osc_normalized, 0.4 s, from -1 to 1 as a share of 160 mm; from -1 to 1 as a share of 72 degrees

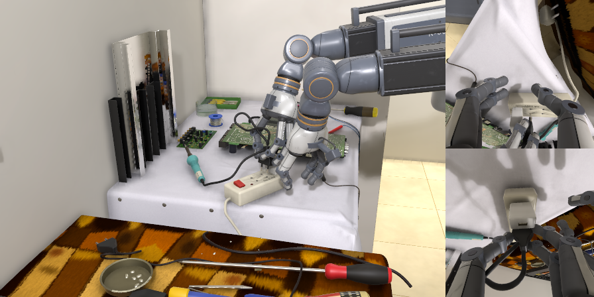R 548 -386 85, 43 9 -90, -16 99 3, 18, tips 0 -18 145, 12 27 148, -12 7 143. L 522 -292 54, -4 -27 -96, 100 2 -5, 38, tips 0 28 145, 12 -27 146, -12 -27 146. Camera 1073 388 489, -44 -81 -38, -87 49 -3

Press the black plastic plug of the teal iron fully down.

[0.019, 0.002, -0.014, -0.025, 0.062, -0.034, 0.95, 0.000, 0.000, 0.000, 0.000, 0.000, 0.000, 0.000, 0.001, 0.008, 0.000, 0.000, 0.000, 0.000, 0.000, 0.000, 0.41, 0.000, 0.000, 0.000, 0.000, 0.000, 0.000, 0.000, 0.000, 0.000]
